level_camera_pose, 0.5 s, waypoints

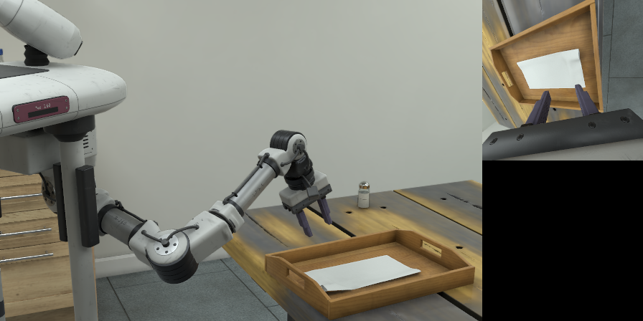R 183 586 1584, 34 92 19, -83 39 -40, 48. Camera 1472, 0 26 97, 100 0 0
R546647646534592519417539460048

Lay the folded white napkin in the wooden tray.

R546644646534592519417539460048
